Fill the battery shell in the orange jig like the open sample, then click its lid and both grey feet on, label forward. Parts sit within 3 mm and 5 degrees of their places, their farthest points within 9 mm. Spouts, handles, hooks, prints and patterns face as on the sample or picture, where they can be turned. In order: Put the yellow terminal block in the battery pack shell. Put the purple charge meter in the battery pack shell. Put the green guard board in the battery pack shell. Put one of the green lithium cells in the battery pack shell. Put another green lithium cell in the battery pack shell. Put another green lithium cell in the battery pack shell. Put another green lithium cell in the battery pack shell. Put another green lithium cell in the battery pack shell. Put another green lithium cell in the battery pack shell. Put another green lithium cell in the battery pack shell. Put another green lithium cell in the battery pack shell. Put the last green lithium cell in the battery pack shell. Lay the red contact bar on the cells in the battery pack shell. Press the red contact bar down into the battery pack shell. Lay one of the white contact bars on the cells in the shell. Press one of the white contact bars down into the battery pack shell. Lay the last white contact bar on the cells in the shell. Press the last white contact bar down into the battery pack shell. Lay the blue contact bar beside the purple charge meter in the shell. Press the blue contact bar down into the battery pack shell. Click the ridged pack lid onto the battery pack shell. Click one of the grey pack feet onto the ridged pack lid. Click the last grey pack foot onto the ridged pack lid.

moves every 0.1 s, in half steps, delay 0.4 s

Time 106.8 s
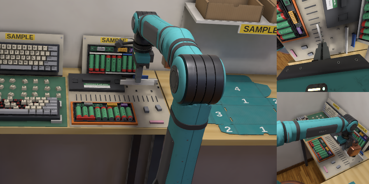C531 R523713623500600500484500599004

R459504389
R461512393
R466524408
R474536427
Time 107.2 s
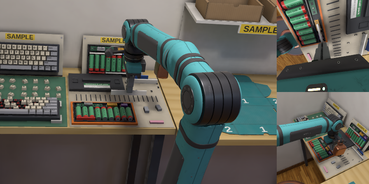C531 R515713603501600500485500599004

R482538453
R491530478
R497520492
R499510498
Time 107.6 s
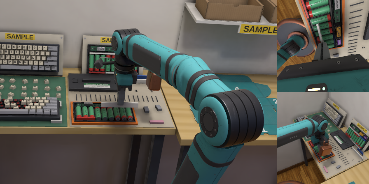C531 R508715584501600500484500599004

R501506497
hold
hold
hold
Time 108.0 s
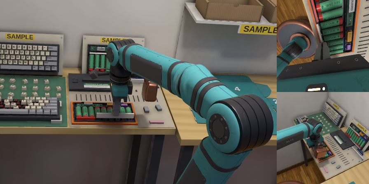C531 R506721578500600500484500599004

R502500499498500501500
R502504499496500499500
R502506499
R500508500
R500508500
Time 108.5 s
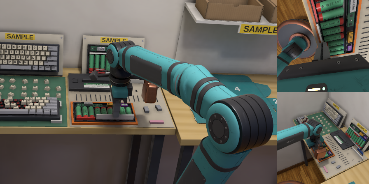C531 R506722578500600500484500599004

R500510500
hold
hold
R501502497
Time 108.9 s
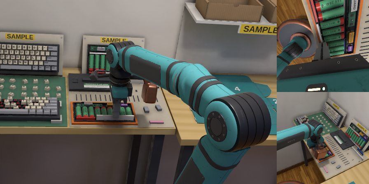C531 R506723578501600498484502599004

hold
hold
R501502497500500500510
R501502497500500500508
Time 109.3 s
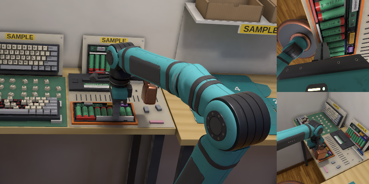C531 R506724578500600498485502599004

hold
hold
R500492500
R500480500
R502476493
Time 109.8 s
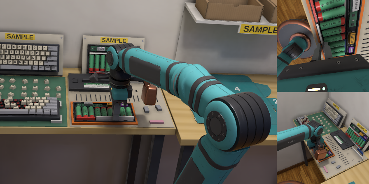C531 R506725578500600498485502599012

R504484482504500501500
R503498478
R503508482504500501500
R500516494
R499520498
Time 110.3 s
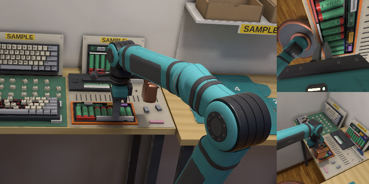C531 R506722578500600498485502599012

R500522500
R500526500
R502526499
hold
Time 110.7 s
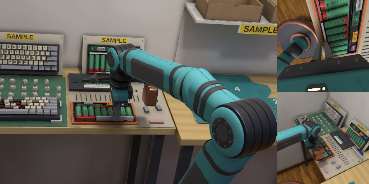C531 R506724575500600500484500599011

hold
hold
R500506500
R501488502
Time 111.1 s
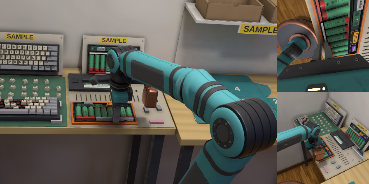C531 R506725575500600501485499599011

R506478517
R513472538
R523476570
R529482596
R536488615
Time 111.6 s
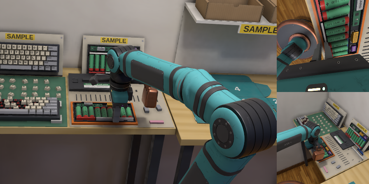C531 R506724576500600501484499599012

R538494622
R540496628
R541498630
R541498630
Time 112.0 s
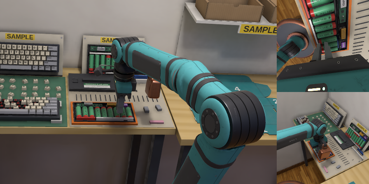C531 R510720586500600500485500599012

R540498628
R540496628502502499500
R540498628
R539498624
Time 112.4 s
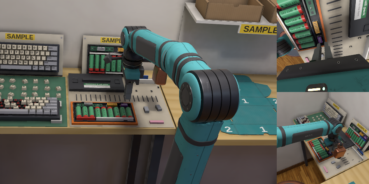C531 R516720609500600499484501599012

R536500615
R529502594
R520504567
R512506536
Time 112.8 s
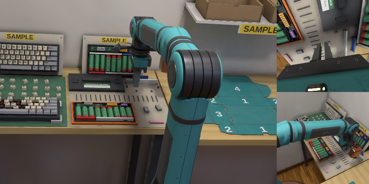C531 R523720632500600499485500599012

R504510513
R500510500
R499508496
hold
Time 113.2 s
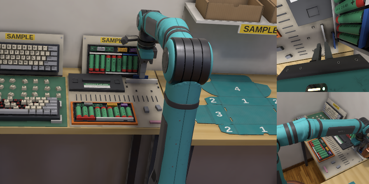C531 R529721650500600499485500599012

hold
hold
hold
hold
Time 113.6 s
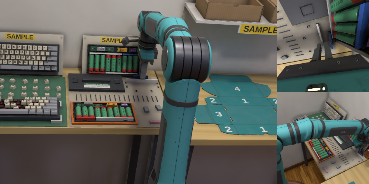C531 R530723652500600500485500599012

R501504496
R503512495
R503516495500498500500
R501514496
hold
R499502498
hold
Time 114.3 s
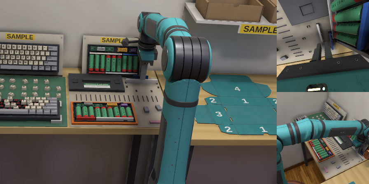C531 R530724652500600500485500599012

hold
R499498498500500500488
hold
hold
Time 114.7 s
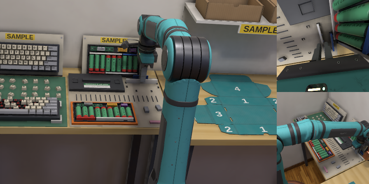C531 R530726652500600500484500599012

hold
R499494498
R499486498
R499474498
R501464496
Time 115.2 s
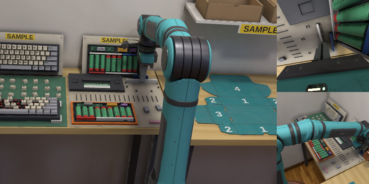C531 R530726652500600500484500599004

R497462491500492500500
R487464481500476500500
R475470468500452500500
R462476449500424500500
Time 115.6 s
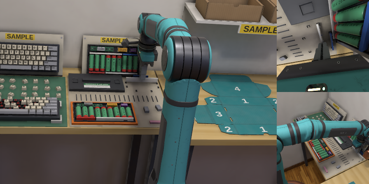C531 R530723652500600500484500599004

R453482435500404500500
R446488427502392499500
R444494426500388500500
R444496426501384502500
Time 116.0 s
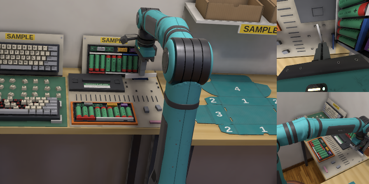C531 R527718648500600500466500594004

R444498426499384503500
R443498424501384502500
R443498424500384500500
R445498423500384500500
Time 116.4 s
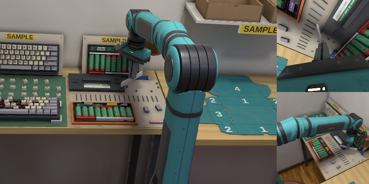C531 R518717636501600500415501552004

R446498425500384500500
R446498425498384501500
R444498426498384501500
R443498424498384501500
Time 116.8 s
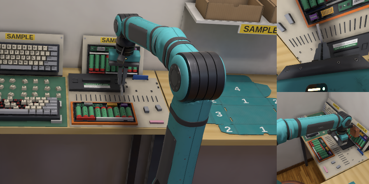C531 R508717622501600500402501482004

R446502425499386503500
R449504428499390503500
R455510439499404503500
R463516453500426500500
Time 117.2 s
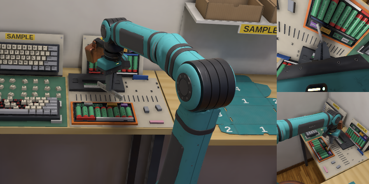C531 R498717609501600500439501421004

R477518470500452500500
R491520484
R498516494498492501500
R499510498
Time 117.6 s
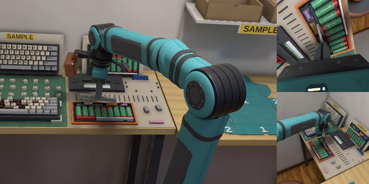C531 R489718597500600500500500400004

hold
R501500497
hold
hold
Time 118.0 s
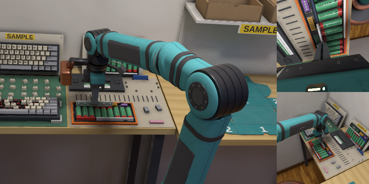C531 R486722594500600500516500401004

hold
R500502500504500501500
R500506500509500501500
R502508499
R501508497
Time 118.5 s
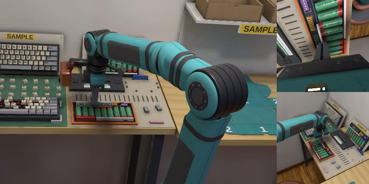C531 R486722594500600500516500401004

R501510497
R501512497
hold
hold
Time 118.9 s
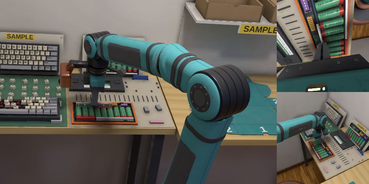C531 R486723594500600504516504401004

hold
R501502497500500500510
R501502497500500500508
hold
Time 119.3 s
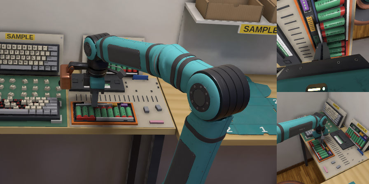C531 R486725595500600504516504401004

hold
R500496500
R500486500
R500476500
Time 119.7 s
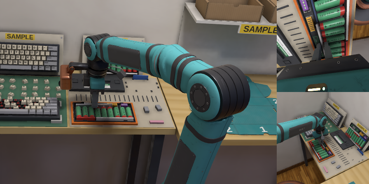C531 R486725594500600504516504401012

R501478508496500499500
R499490517494500500500
R499506517494500500500
R499514509496500499500
R502516499
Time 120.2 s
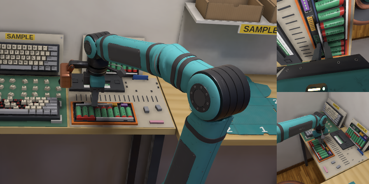C531 R486722595500600504516504401012

R501520497
R501524497
R501532497
R501534497
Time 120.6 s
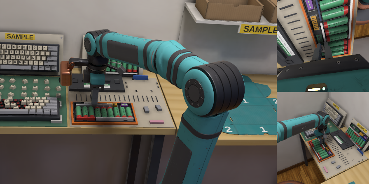C531 R486723597500600500516500401012

hold
hold
R501506497
R501488497
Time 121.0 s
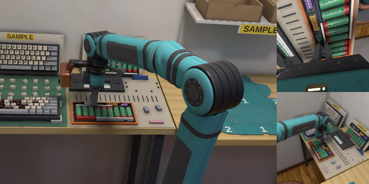C531 R486725597500600500516500401011

R501474497
R501464497503502501500
R501468497502516499500
R502478499501536497500
R502486499500564494500
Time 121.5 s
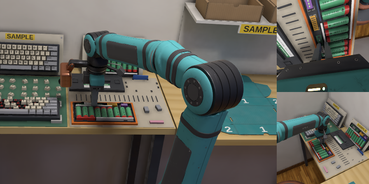C531 R486725597500600499516499401012

R502488499500586494500
R499492498497602492500
R501494497496610493500
R501498497496614493500
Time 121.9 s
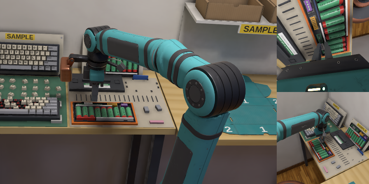C531 R486720597501600500507500400012

R503498501494616494500
R511498513494616494500
R523498530492616496500
R542498556491616499500
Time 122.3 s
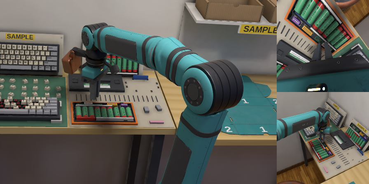C531 R486718597504600497450500413012

R557498576491616499500
R569498593490616501500
R572498598492616501500
R576498601493616504500
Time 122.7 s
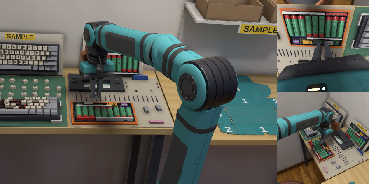C531 R488718599503599490405500468012

R576498601493614504500
R576498603496610506500
R576498603496604506500
R576498603499584504500
